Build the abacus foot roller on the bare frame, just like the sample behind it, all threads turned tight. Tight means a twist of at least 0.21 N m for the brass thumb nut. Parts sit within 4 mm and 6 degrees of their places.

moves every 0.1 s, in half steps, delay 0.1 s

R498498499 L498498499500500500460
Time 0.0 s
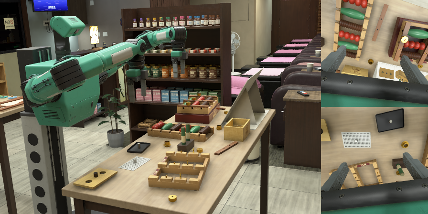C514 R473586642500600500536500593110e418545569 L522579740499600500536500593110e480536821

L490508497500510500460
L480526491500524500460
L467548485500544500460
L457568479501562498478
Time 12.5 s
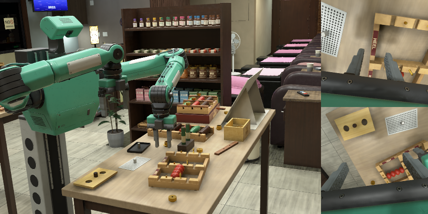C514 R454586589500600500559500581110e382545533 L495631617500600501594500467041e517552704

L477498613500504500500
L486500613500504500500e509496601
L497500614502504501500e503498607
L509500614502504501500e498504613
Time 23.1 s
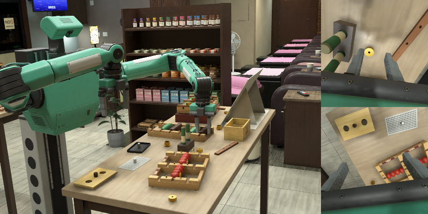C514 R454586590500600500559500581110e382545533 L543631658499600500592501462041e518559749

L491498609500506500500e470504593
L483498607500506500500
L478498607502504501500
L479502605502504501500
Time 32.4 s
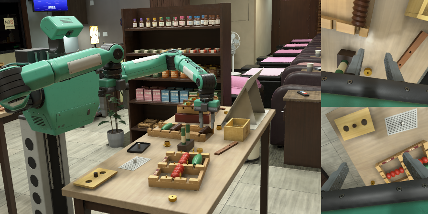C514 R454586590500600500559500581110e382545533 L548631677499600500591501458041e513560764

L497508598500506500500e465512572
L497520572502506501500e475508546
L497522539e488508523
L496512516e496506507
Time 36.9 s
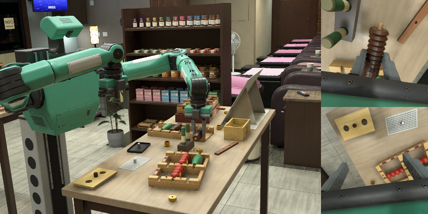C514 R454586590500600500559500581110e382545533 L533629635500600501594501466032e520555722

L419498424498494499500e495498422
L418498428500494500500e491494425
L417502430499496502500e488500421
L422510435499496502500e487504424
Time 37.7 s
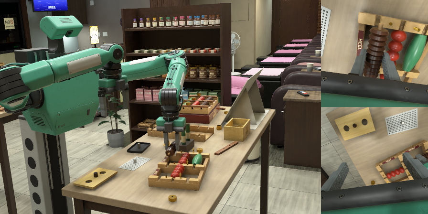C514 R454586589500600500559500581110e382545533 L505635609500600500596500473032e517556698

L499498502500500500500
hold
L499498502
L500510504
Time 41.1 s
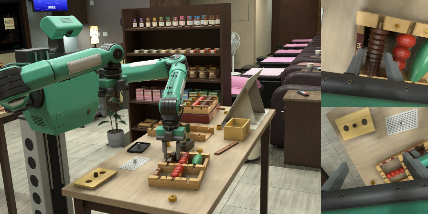C514 R454586589500600500559500581110e382545533 L505640610500600501596501473042e517558698

L493440560500504500500e507462558
L491458588500506500500e511472581
L488482605500506500500e512488595
L487496611500506500500e509496601
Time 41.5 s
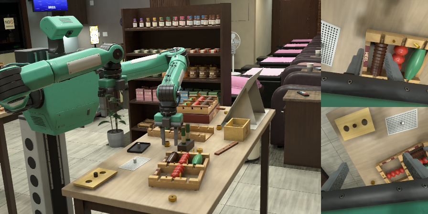C514 R454586589500600500559500581110e382545533 L503631626500600500595500469042e519552714

L489498612e504500602
L491498613502504501500e499506606
L493500613502506501500e493506610
L498502613502506501500e486510613
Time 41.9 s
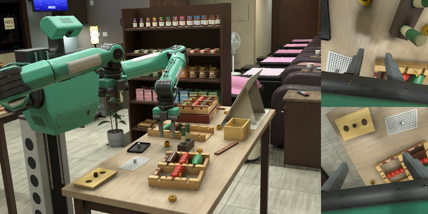C514 R454586590500600500559500581110e382545533 L501631650500600500594500466042e519552738

L503500611500506500500e478512616
L508498611500506500500
L514498612502506501500
L517498612503506499500
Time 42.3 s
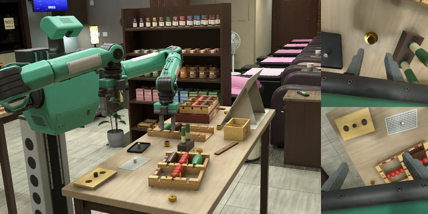C514 R454586590500600500559500581110e382545533 L503631673499600500592501461042e512556764

L520500609503506499500
L525498609
L528498608500504500500
L528500608500506500500
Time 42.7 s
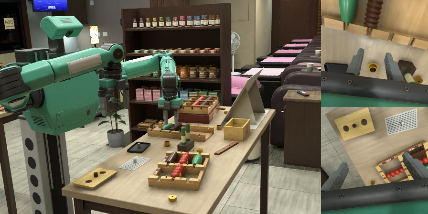C514 R454586590500600500559500581110e382545533 L508631696499600499591501458042e499565788

L524506602503506499500
L519514579503504499500
L512520550
L505516523
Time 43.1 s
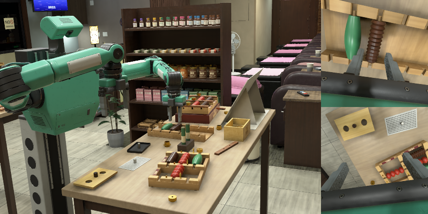C514 R454586590500600500559500581110e382545533 L513634713499600500589501455042e486573802

hold
L498498499500502500500
hold
hold
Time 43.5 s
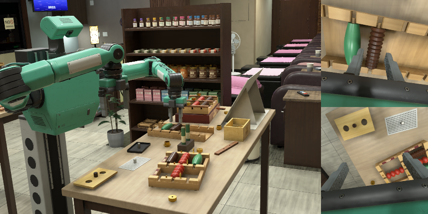C514 R454586590500600500559500581110e382545533 L513635714499600500589501454042e485573802

hold
hold
hold
L497498496
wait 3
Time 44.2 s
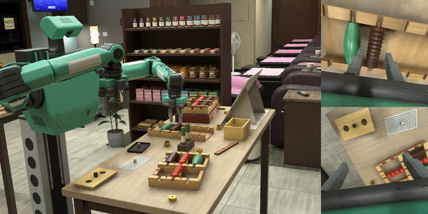C514 R454586590500600500559500581110e382545533 L513635714499600500589501454042e486573802

L496508500
L495520497
L495530497
L496534498
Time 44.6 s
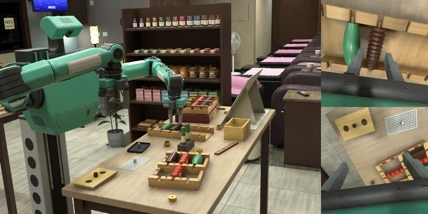C514 R454586590500600500559500581110e382545533 L513638713499600500589501454042e486573801

L498530499
L498522499
L497512501
hold
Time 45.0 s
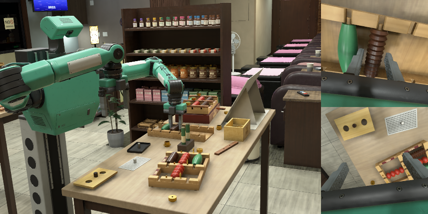C514 R454586590500600500559500581110e382545533 L513644713499600500589501454042e487573801

hold
hold
L498496499501500498460
L498496499500500500460
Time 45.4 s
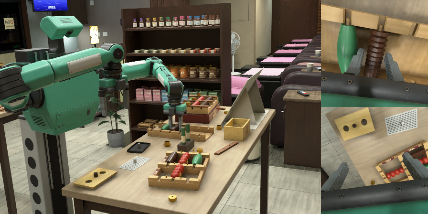C514 R454586590500600500559500581110e382545533 L513644713499600500589501454036e487573801

L498498499500500500464
hold
L496486500
L496464500
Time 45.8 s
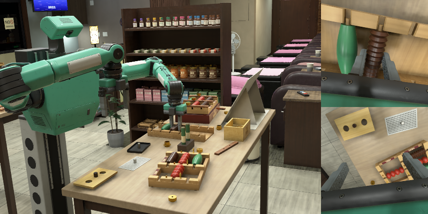C514 R454586590500600500559500581110e382545533 L513644713499600500589501454032e487573801

L493442487500498500500
L490428465
L483436436500496500500e548462453
L475462411500496500500e568448430
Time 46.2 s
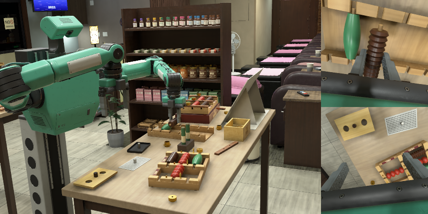C514 R454586590500600500559501581110e382545533 L511631706499600500590501456032e492569796

L470484397500496500500e577442410
L467496393500496500500
L469498394500496500500
L469498394498496499500
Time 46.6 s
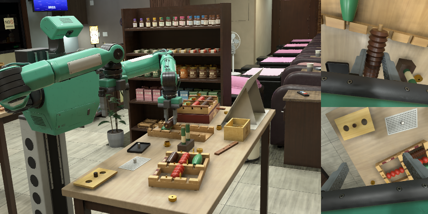C514 R454586590500600500559500581110e383545533 L505629685499600501591501459032e507558775

L470498392497496501500
L471498391497496501500e544472381
L475498391498496499500e536474376
L477498392498496499500e528480378
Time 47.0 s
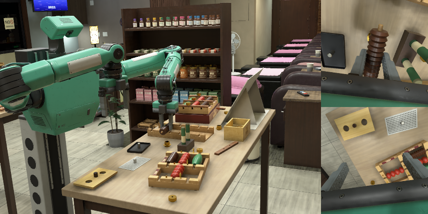C514 R454586590500600500559500581110e382545533 L500629662500600501592501462032e516552750

L479498393500496500500e520488379
L483498393500496500500e514494382
L486498392498496499500e506498385
L489498391497496501500e499502388
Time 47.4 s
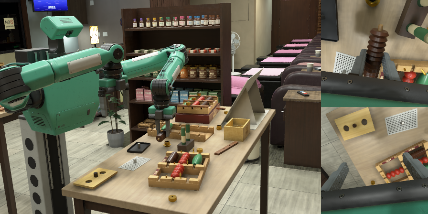C514 R454586590500600500559500581110e382545533 L496630639500600501593501464032e519550725

L493498391497496501500e493502391
L495498392500496500500
L498498394500496500500
L500498395498496499500
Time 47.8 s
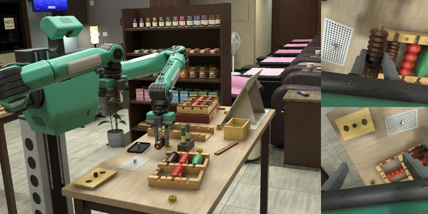C514 R454586589500600500559500581110e382545533 L496630616499600502595501467032e517551702

L501498394498494499500e474516402
L501498394e466512399
L502502396498496499500
L503508399498496499500
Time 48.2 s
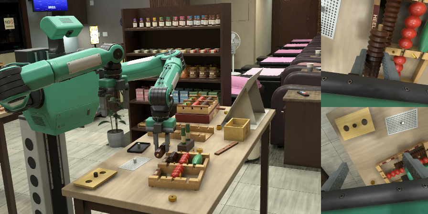C514 R454586589500600500559500581110e382545533 L496630592499600501596501471032e510554681

L505518416498496499500
L504532447
L503530477499498497500
hold
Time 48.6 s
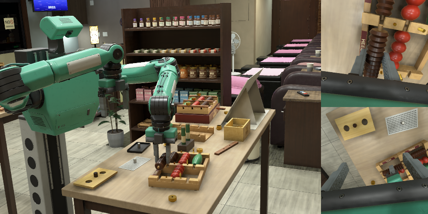C514 R454586589500600500559500581110e382545533 L496636579500600501596501473032e504561669

L503500504
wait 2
L499498502
hold
L500498504
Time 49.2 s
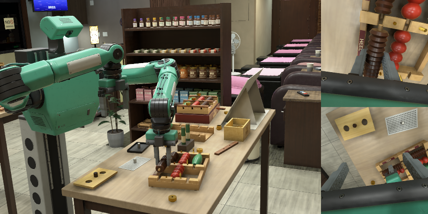C514 R454586589500600500559500581110e382545533 L497636579500600501596500473032e504561669

L502498505
hold
hold
hold
L499510502499500502500
